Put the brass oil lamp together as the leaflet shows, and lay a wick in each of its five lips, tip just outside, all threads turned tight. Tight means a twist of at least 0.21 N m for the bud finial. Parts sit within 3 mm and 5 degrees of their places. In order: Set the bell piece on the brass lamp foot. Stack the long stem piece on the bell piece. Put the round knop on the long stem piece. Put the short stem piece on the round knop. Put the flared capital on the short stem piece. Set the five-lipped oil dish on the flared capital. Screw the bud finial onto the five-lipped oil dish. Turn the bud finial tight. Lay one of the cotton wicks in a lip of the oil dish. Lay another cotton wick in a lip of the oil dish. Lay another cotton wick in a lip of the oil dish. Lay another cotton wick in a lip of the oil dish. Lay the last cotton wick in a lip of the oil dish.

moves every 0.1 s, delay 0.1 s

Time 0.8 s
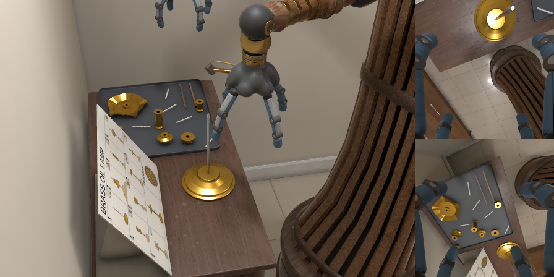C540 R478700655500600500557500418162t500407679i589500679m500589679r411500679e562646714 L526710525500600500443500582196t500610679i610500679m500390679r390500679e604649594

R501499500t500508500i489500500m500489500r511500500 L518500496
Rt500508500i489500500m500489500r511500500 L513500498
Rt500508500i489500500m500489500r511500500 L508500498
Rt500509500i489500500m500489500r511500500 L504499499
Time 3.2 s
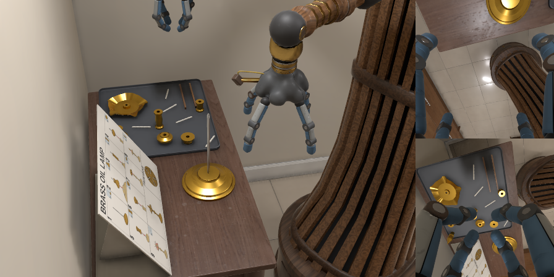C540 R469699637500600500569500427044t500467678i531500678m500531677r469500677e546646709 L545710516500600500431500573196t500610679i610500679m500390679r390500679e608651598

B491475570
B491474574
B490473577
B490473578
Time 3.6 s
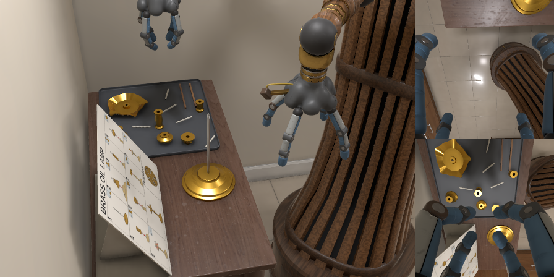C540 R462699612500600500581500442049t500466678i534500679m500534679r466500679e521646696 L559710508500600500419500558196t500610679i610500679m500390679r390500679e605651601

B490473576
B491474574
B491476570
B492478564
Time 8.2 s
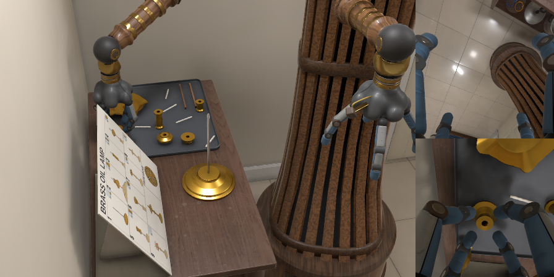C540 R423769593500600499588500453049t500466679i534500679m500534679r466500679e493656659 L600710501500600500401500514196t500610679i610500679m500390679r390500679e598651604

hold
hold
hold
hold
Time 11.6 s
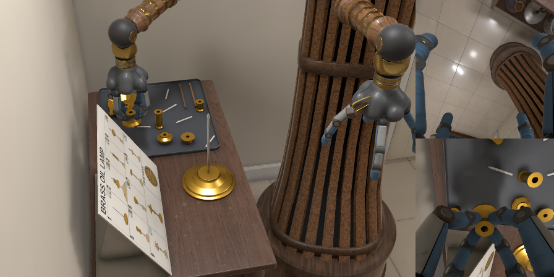C540 R437749584499600499588501453023t500478677i521500676m500521676r479500676e499656667 L600710501500600500401500514196t500610679i610500679m500390679r390500679e598651604

R543462470
R543461470
R542460470
R540458470500499499500e495506479
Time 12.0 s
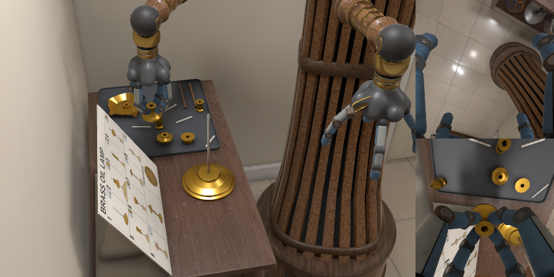C540 R458730569498600499588501453023t500478677i521500676m500521676r479500676e500658666 L600710501500600500401500514196t500610679i610500679m500390679r390500679e598651604

R538456470e483498479
R538456470500499499500e462479481
R540459470500498499500e452469479
R544466470500497499500e462478471
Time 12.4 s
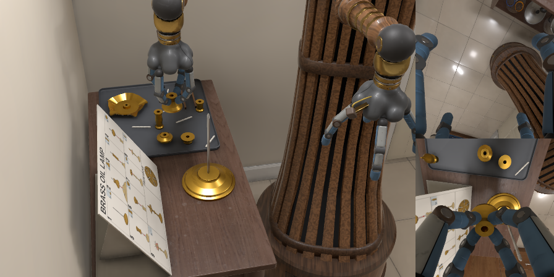C540 R474712556499600499589501454023t500478677i521500676m500521676r479500676e492655658 L600710501500600500401500514196t500610679i610500679m500390679r390500679e598651604

R548475470500497499500e478493465
R543484475500498499500e481492468
R533492482500498499500e484491476
R519504490e494497487
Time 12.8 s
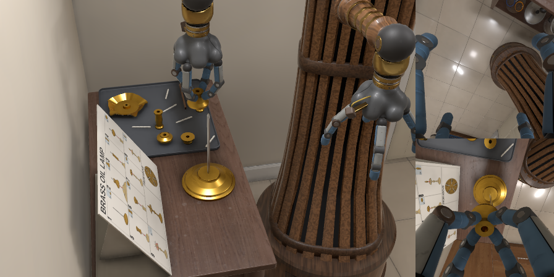C540 R493701543499600500590501457023t500478677i521500676m500521676r479500676e479649645 L599710501500600500401500514196t500610679i610500679m500390679r390500679e598651604

R508512497
R502509501
hold
hold
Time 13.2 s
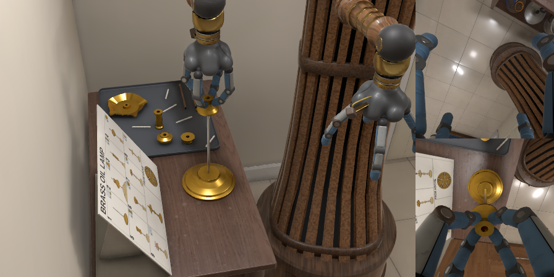C540 R498704540500600500591500458023t500478677i521500676m500521676r479500676e478648642 L600710501500600500401500514196t500610679i610500679m500390679r390500679e598651605

hold
hold
hold
R502499501
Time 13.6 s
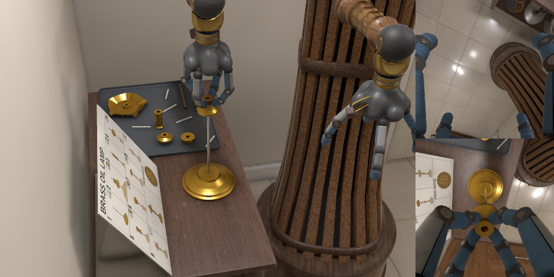C540 R498704540500600500591500458023t500478677i521500676m500521676r479500676e478648642 L600710501500600500401500514196t500610679i610500679m500390679r390500679e598651604

hold
R502499502
hold
hold
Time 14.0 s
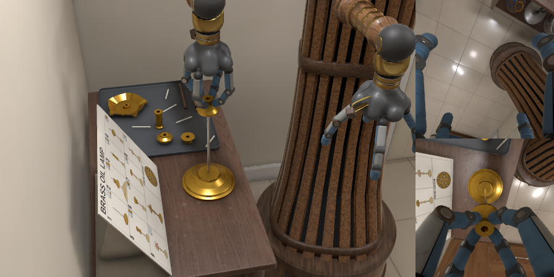C540 R498705540500600500591500458023t500478677i521500676m500521676r479500676e479649642 L600710501500600500401500514196t500610679i610500679m500390679r390500679e598651604

hold
Ri505500500r495500500
R501498501
hold
Ri505500500r495500500
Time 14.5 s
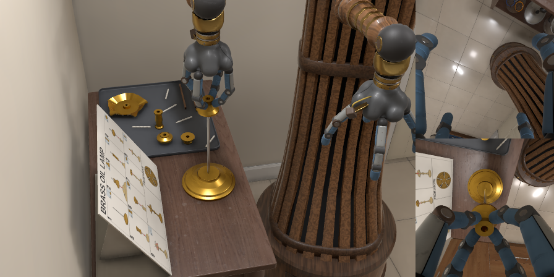C540 R498705540500600500591500458023t500478677i523500676m500521676r476500676e479649642 L600710501500600500401500514196t500610679i610500679m500390679r390500679e598651604

Ri505500499r495500499
hold
Ri505500499r495500499
hold
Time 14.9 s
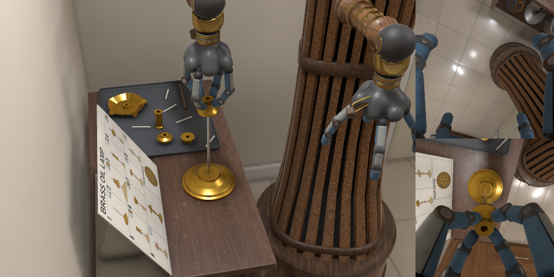C540 R498705540500600500591500458023t500478677i529500675m500521676r471500675e479649642 L600710501500600500401500514196t500610679i610500679m500390679r390500679e598651604

hold
hold
hold
R502503501
R502509502
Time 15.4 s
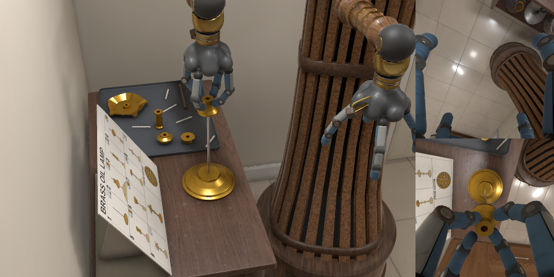C540 R498705540500600500591500458023t500478677i532500675m500521676r468500675e479649642 L600710501500600500401500514196t500610679i610500679m500390679r390500679e598651604

R502511502
R501511501
R501516501499500501500
R502520502497500503500
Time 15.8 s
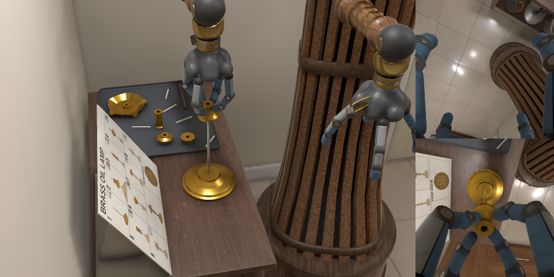C540 R498709541500600500591500458023t500478677i532500675m500521676r468500675e480650643 L600710501500600500401500514196t500610679i610500679m500390679r390500679e598651604

R503519503494500506500
R503516503491500509500
R503516503488500512500
R503518504486500514500
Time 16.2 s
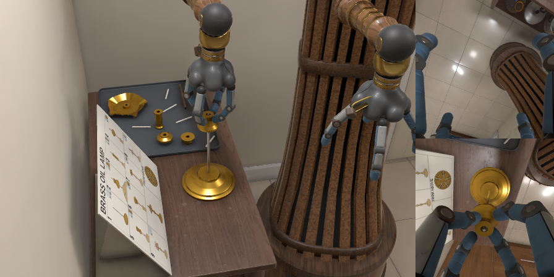C540 R499719541492599491591504458023t500478677i532500675m499521676r468500675e483651649 L600710501500600500401500514196t500610679i610500679m500390679r390500679e598651604

R503520504486500514500
R503520504486500514500
R502520504486500513500
R502519504488500512500
